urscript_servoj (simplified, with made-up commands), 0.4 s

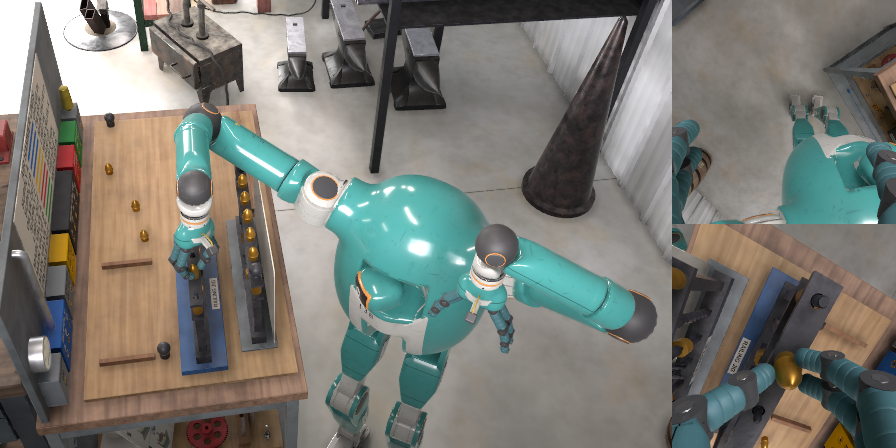R joints 93 112 -57 121 -65 99 -121, 323 -396 1136, 9 -3 -100, 92 -38 9, 16, tips 0 -16 143, 12 16 146, -12 18 146. L joints 132 80 -65 112 -42 113 -15, 276 208 1275, 0 0 -100, 0 -100 0, 126, tips 0 75 145, 12 -74 147, -12 -74 147. Torso joints 473. Base. Camera 1161 296 2446, -62 -27 -73, -45 89 6
right: servoj([1.6294, 1.9565, -1.0006, 2.1178, -1.1410, 1.7230, -2.1192])
right: rq_move(224)
right: set_thumb([0.000, -0.016, 0.143])
right: set_index([0.012, 0.016, 0.146])
right: set_middle([-0.012, 0.018, 0.146])
left: servoj([2.3099, 1.3975, -1.1342, 1.9613, -0.7289, 1.9753, -0.2614])
left: rq_move(0)
left: set_thumb([0.000, 0.075, 0.145])
left: set_index([0.012, -0.074, 0.147])
left: set_middle([-0.012, -0.074, 0.147])
set_torso([0.473])
set_base([0.000, 0.000, 0.0000])

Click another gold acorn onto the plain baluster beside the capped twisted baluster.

right: servoj([1.6399, 1.9496, -0.9862, 2.1024, -1.1316, 1.7492, -2.1181])
right: rq_move(157)
right: set_thumb([0.000, -0.039, 0.144])
right: set_index([0.012, 0.034, 0.146])
right: set_middle([-0.012, 0.035, 0.146])
